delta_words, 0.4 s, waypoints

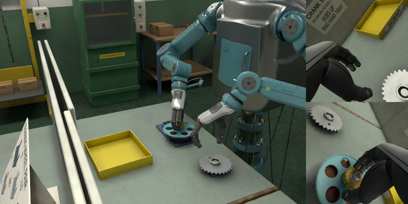R 90 548 1045, 1 100 1, -31 1 -95, 52, tips 15 13 124, 21 80 125, 4 81 126. L 163 482 792, 0 100 0, 99 0 13, 52, tips 15 -13 124, 21 -80 126, 4 -81 125. Base. Camera 624, -1 39 92, 100 3 0

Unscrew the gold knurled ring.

R left 1 near 1 cw 52 tipleft 1 close 1t500502501i500499501m500498500 L right 0 tipaway 0 open 1t500500500i500499500m500500500 B499500500
